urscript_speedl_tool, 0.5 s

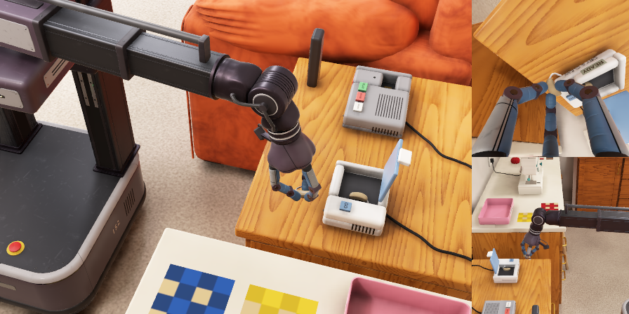R 122 907 754, 27 96 -12, 96 -25 16, 13, tips 0 -13 146, 15 8 146, -11 7 146. Camera 989, -1 73 68, 100 1 0

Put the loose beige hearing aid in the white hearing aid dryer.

speedl(in_tool([-0.001, 0.081, -0.062, -0.58, -0.30, 0.14]), a=5)
rq_move(255)
set_thumb([0.000, 0.000, 0.000])
set_index([0.000, 0.000, 0.000])
set_middle([-0.002, 0.001, 0.002])
